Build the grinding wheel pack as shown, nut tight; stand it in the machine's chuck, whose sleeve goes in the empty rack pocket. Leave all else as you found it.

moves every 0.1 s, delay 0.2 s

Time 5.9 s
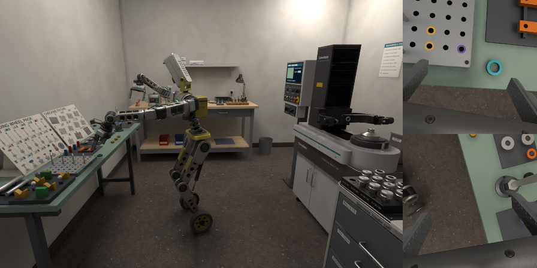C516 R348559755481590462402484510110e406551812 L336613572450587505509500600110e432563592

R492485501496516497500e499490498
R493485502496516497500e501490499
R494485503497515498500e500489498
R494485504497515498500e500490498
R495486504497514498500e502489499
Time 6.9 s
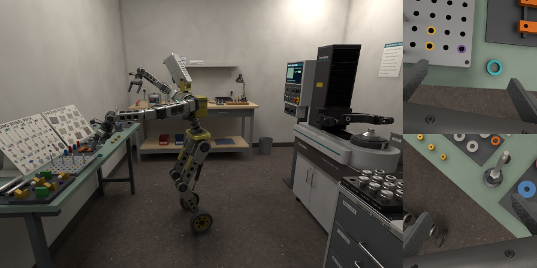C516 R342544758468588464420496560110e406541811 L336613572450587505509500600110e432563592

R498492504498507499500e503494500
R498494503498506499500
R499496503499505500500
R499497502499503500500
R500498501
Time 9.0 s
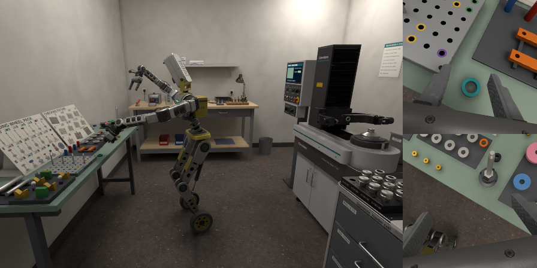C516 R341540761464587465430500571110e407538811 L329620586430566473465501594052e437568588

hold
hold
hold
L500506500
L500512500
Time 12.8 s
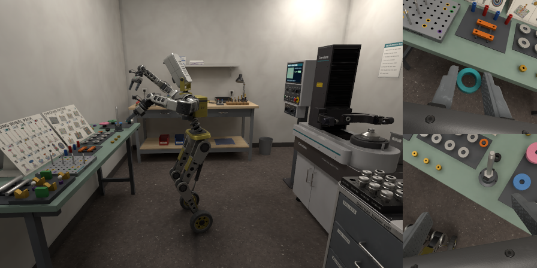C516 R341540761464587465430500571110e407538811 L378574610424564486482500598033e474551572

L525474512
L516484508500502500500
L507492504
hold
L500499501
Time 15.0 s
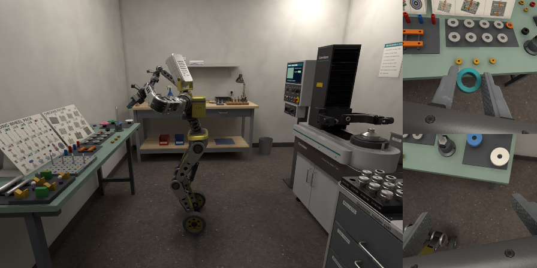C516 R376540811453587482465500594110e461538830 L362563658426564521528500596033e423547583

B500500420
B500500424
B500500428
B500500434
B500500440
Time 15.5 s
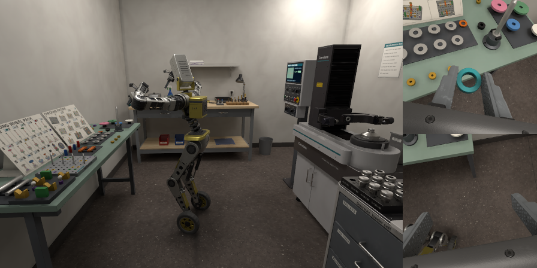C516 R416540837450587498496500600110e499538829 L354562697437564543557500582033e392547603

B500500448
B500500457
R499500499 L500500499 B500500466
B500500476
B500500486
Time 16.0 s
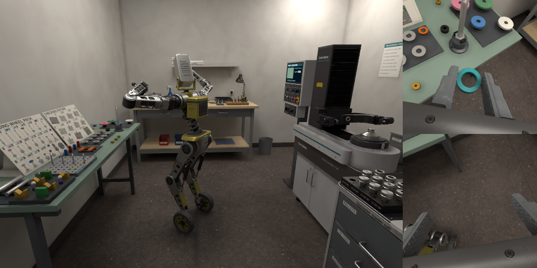C516 R440540846450586507513500599110e521538823 L355562718445564554570500571033e375547620

R498500500 L500500499 B502500495
B508500500
B517500501
R499501501 B528500500
B539500500
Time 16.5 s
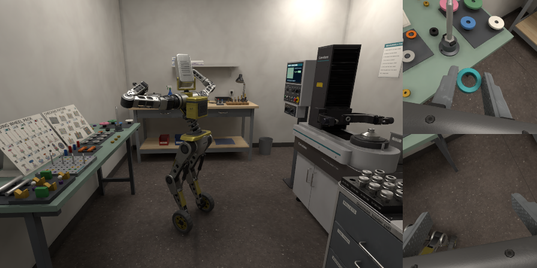C516 R443540847450586509517500599110e521538824 L354562722447564556573500569033e371548624

B548500500
B555500500
B560500499
B565500500
B568500500
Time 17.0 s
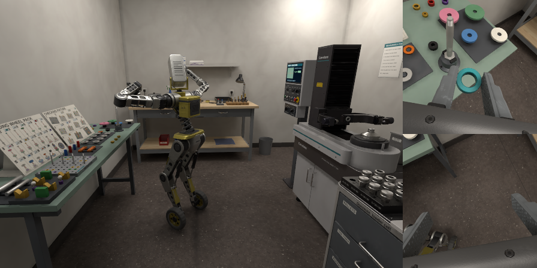C516 R423540861451587509517500599110e500538839 L335562736447564556573500569033e349548639

B569500500
B567500500
B565500500
B561500500
B556500500
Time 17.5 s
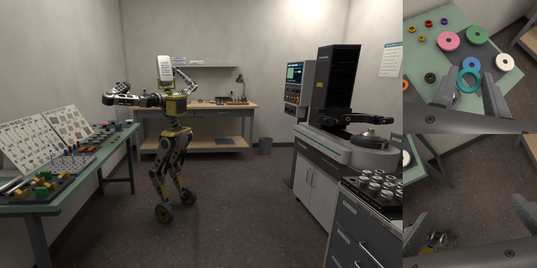C516 R391540884451587508517500599110e470538859 L302562759447564556573500569033e319548660

B548500500
B540500500
L501499499 B531500500
B521500500
B510500500
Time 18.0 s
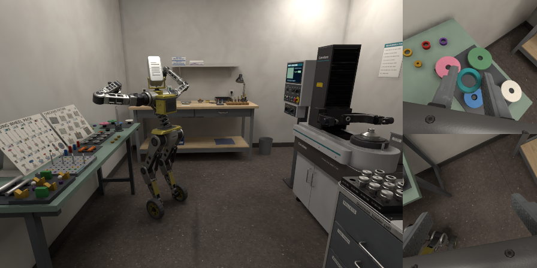C516 R370540898451587508517500599110e450538873 L281563773447564556573500569033e299547674

B502500504
B499500513
B499500524
R498500500 B500500536
L500500499 B501500547
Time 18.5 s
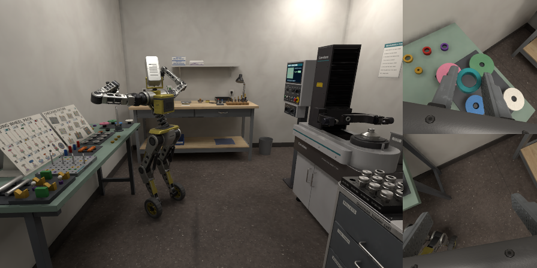C516 R363540897450587507513500599110e444538876 L279562769445564554570500571033e300548671

R499500499 B501500557
B500500565
R499500499500499500500 L499500499 B500500571
L500500499 B500500575
B500500578
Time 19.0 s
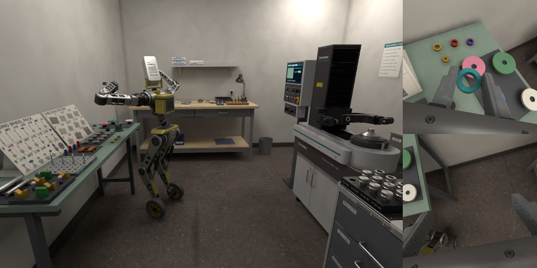C516 R337540888450587497494500600110e416538882 L278562746436564542556500583033e321548651

B500500580
B500500579
B500500576
B500500571
B500500564
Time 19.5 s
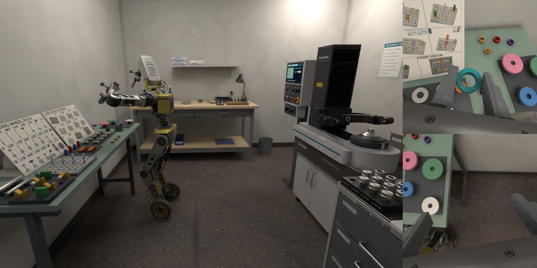C516 R301540863453587482465500594110e378538881 L286562711427564522529500596033e354548632

B500500556
B500500547
R501500501 B500500537
L499500501 B500500526
B500500514
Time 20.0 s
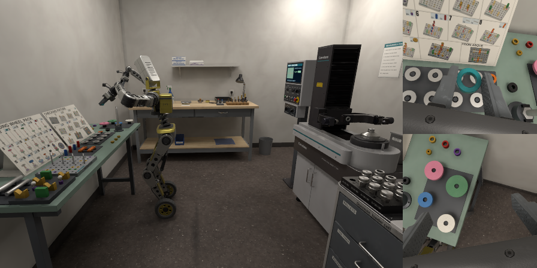C516 R279540838458587473445500583110e354538874 L299562686423564505507500600033e379548626

R500500502500501500500
L500500501
hold
hold
hold
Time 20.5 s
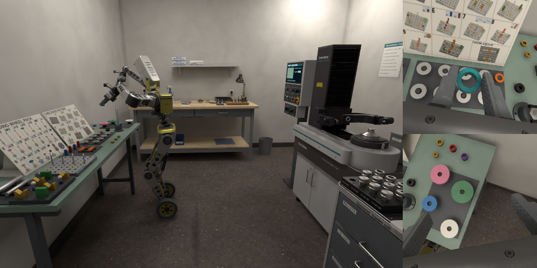C516 R277540836459587472443500582110e351538873 L300562684423564503505500600033e381548625

R499509497499501501500 L500498510
R497520493499502502500 L500496522500501500500
R494535489498503504500 L500493537
R492545485497503506500 L501491548500502500500
R491550483496504506500 L501492554500502500500e452476527
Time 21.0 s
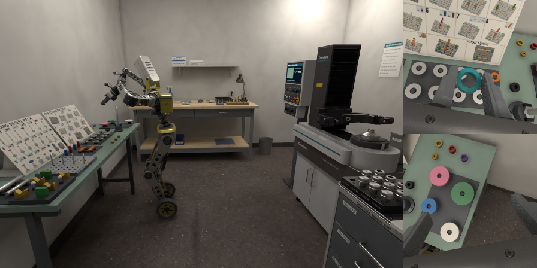C516 R276548833455585472446499584110e353543875 L300561693423564504505500600033e373544628

R491551483496504506500 L501496555500502500500e453476533
R492552482496504507500 L501504554500503500500e455482537
R492552482496504507500 L501511554e457487540
R491551482496505506500 L500515554501502500500e459491544
R491552483496505506500 L500516554501503500500e463494548
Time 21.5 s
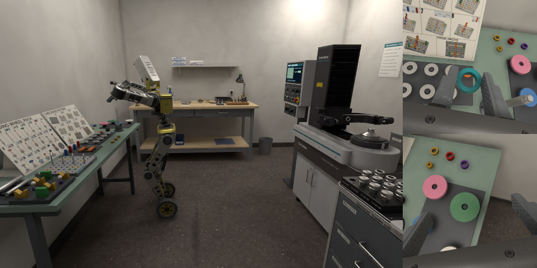C516 R271575824443577470452499588110e359553879 L301561722424564507509501600033e348534646

R491552483496504507500 L501516552e468495548
R492551483497504507500 L502516548500502500500
R492548483497504506500 L501514536500502500500
R493545484497504506500 L500512521
R495532489498502504500 L500507508
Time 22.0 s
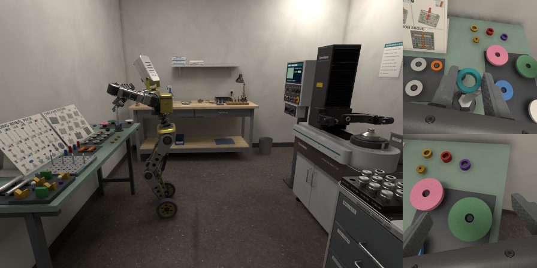C516 R266605814432567471460500592110e357555878 L302570748424564510513500599033e332532671

R497519493498501502500
R498508498
L500500500
hold
R500500500
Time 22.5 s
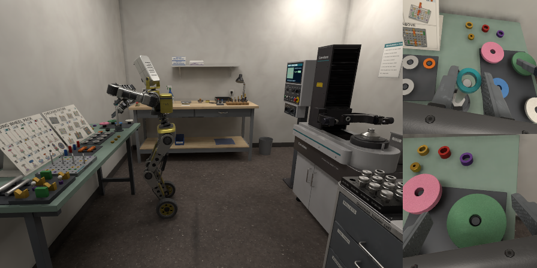C516 R265612811430565471462501593110e352556876 L302571750424564510513500599033e331533673

hold
L500503500
L500507500
L500514500
L500521499
L500530499
L500537500
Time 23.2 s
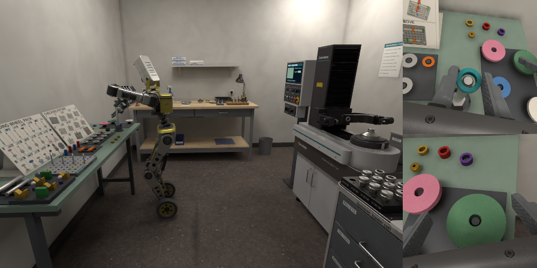C516 R265612811430565471462501592110e352556876 L302578749424564510513500599033e330536673

L500544500e494520505
R500500500500500501500 L500549500
L500551500
L500549500
L500541500
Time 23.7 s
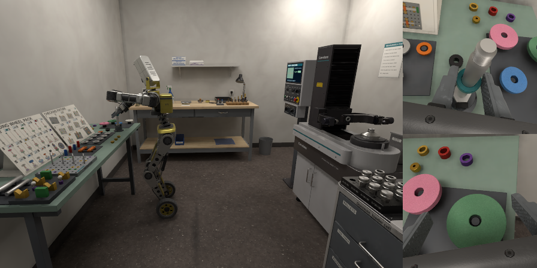C516 R265612811429564471462500592110e352556876 L302603749424564510513500599033e327549676

L500531500e497518505
L500518500e499508503
L500508500500500500517
hold
L500500500
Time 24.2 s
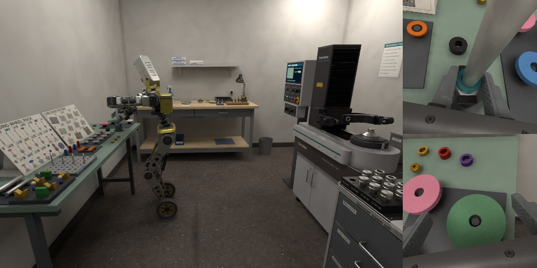C516 R265612811429564471462500592110e352556876 L302615749424564510513500599033e326557678

hold
hold
hold
hold
hold
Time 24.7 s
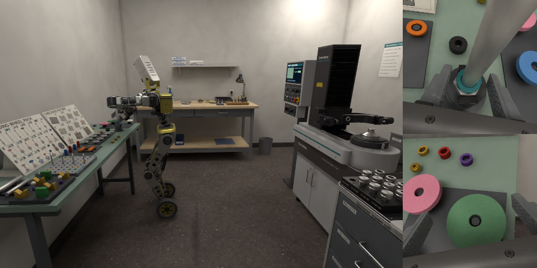C516 R265612811429564471462500592110e352556876 L302615749424564510513500599050e326557678

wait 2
L507497499
L514493496
L517492487500503500500
L515494477500506500508
L506500463500509500500e522487450
L498506454500511500512e535486436
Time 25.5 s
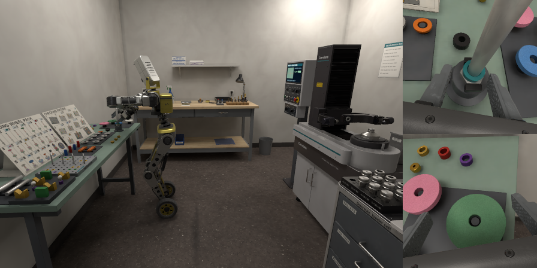C516 R265612811429564471462500592110e352556876 L308612744425564514518500598054e328555671

L495507454500511500500
L496507459500511499500
L494506462500511499500e558514445
L488507461500512500500e564522450
L480507463500512500500e554514466
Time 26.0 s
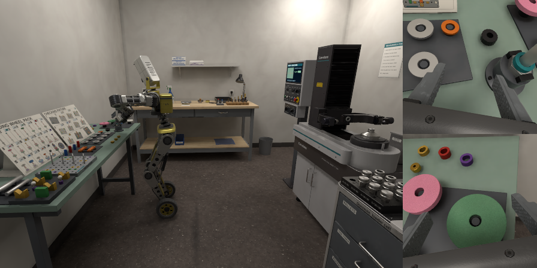C516 R265612811429564471462500592110e352556876 L305616720430565530539500592066e351553639

L471504474500512500500e529503484
L470501486500510500500e508501495
L479499494500506501500
L490499498500503501500
hold
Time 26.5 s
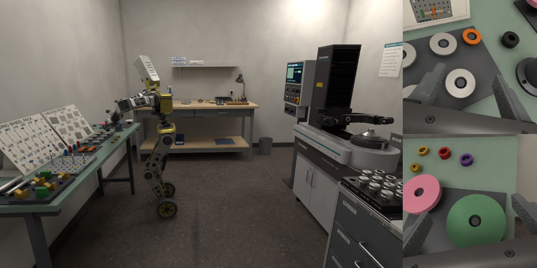C516 R265612811429564471462500592110e352556876 L293617710436564541554500584066e365557630

L499500500
hold
hold
R500506500 L500506500
R499513500 L500513500
R499521500 L500520500
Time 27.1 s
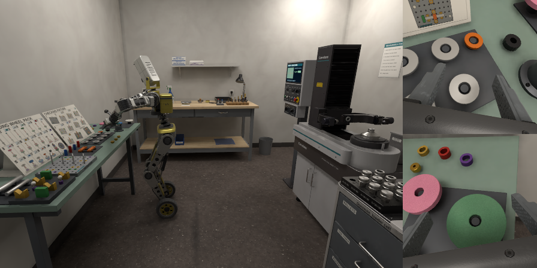C516 R265613811429564471462500593110e352556876 L292618710436564541554500584066e365557630

R499524500 L500524500
R500520500 L500521500e500519502
R500513500 L499514500e502515500
R500506500 L500506499e502508500
hold
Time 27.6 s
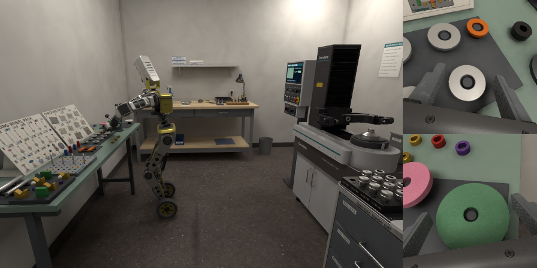C516 R265623811429564471462500592110e349558875 L292628710436564542554500584066e364565631

hold
hold
R500500500501500499460 L500501500500500500460
R500500500501500499460 L500500500500500500460
R500500500500500500460 L500500500500500500460
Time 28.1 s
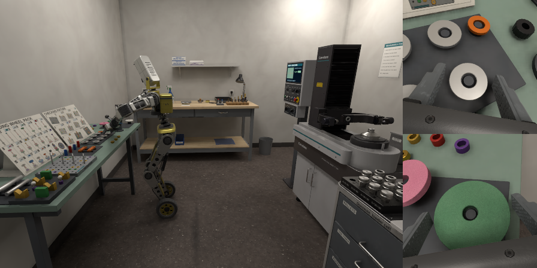C516 R264623811429564471462500592099e348558875 L292628710436564541554500584058e365566631

R500500500499500500490 L500500500500500500490
R500500500500500500490 L500500500500500500490
R500500500500500500490 L500500500500500500490
hold
hold
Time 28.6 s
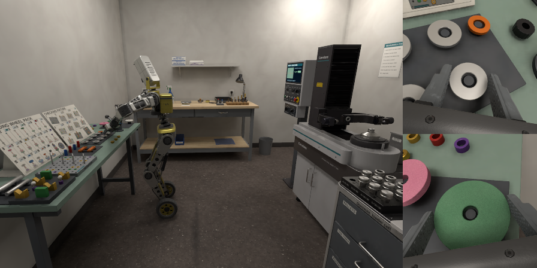C516 R264623811429564471462500592099e348558875 L292628710436564541554500584050e365566631

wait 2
L500495500
L500489500
L500477503500498500500
L501465506500497500500
L502455510500494500500e494480502
L503449514500493500500e489477504
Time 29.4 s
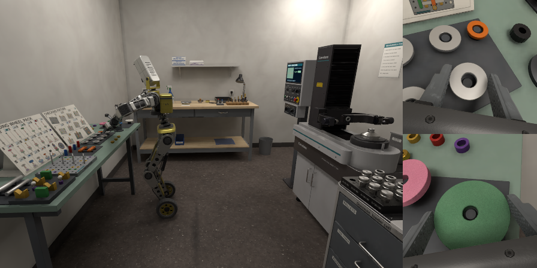C516 R264623811429565471462500592099e348558875 L292619711435564540552500585050e365562630

L503447517500492500500e486475507
L503447516500491500500e483474511
L503448516500491500500e482473513
L503447517500492500500e482468516
L504450518500492500500e482465520
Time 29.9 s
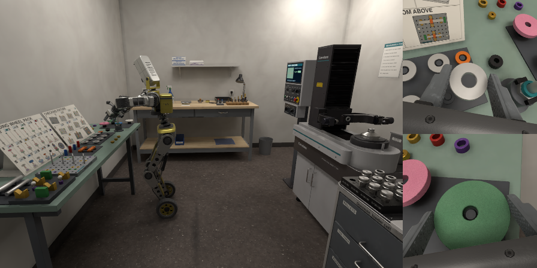C516 R264623811429564471462500592099e348558875 L294591719429564530539500592050e358548635

L505454521500491500500
L507466529500491500500
L509480539500491500500
L510492546500492500500
L511498547500492500500e468481559
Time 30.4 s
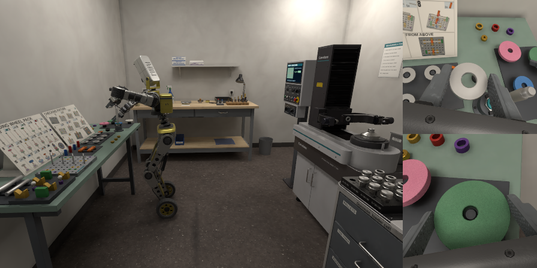C516 R264623811429565471462500593099e348558875 L298571733426564518523500597050e345532651

L509503538500494501500e478485550
L506505526500496501500
L503505512
hold
L500501500
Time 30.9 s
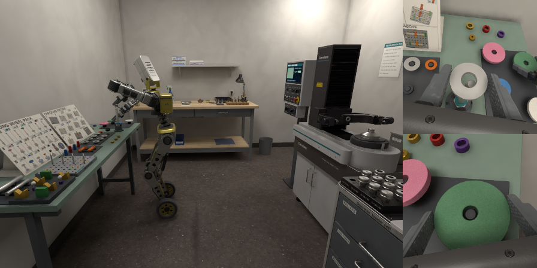C516 R264623811429564471462500592099e348558875 L302572750424564510514500599050e334526673

hold
hold
L499503500
L499507499
L500514499500500499500
L500521499
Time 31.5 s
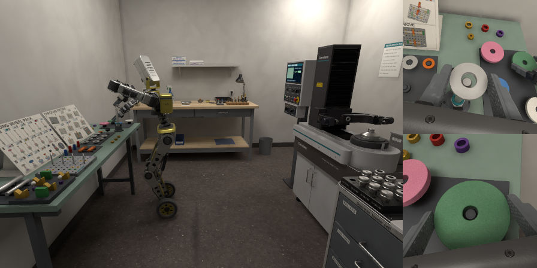C516 R264623811429564471462500592099e348558875 L302573750424564510514500599050e334527673

L500530500
L500537500
L501545500e490522508
L501549500e490525510
L500549500e490529509
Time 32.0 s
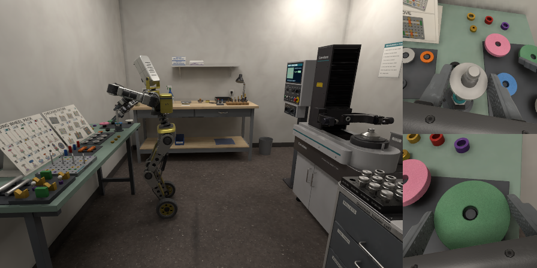C516 R264623811429564471462500592099e348558875 L302591749424565510514500599050e329536676

L500546500e492529510
L501537500e494521506
L501525500
L500513500
L500506500500500500518
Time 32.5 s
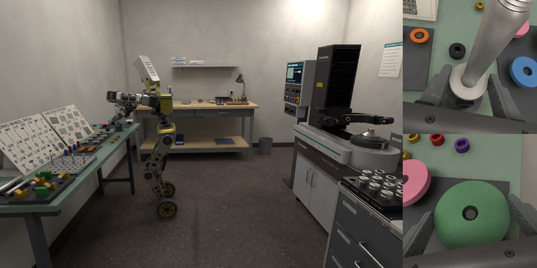C516 R264623811429565471462500592099e348558875 L302612749424564511514500599050e326548680

hold
hold
hold
hold
hold
hold
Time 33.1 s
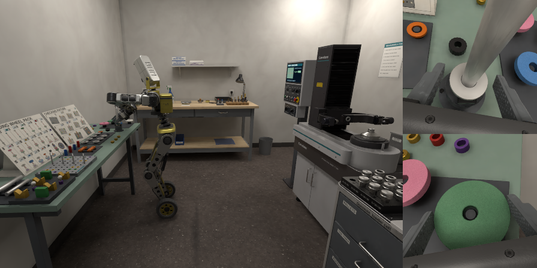C516 R264623811429564471462500592099e348558875 L302613749424564511514500599068e325549680

hold
R500496500 L507496499
R501489499 L514490498
R502476496500501500500 L518479497
R504465492500503501500 L518468497500501500500
R508456486500505501500 L511457498500502500500e508471491
R511452482500507500500 L504449499500502500500e512465487
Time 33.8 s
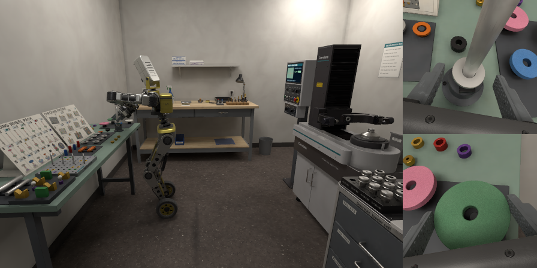C516 R266612809428564473465500594099e350556876 L309603748424564512515500599068e326545679

R512449480500507500500 L500445499500502500500e515466485
R513449479500507500500 L500444499500503500500e517469484
R513449479500507500500 L499444499500503500500e518471485
R513450479500508500500 L499445499500502500500
R512450479500508500500 L498449496500502500500
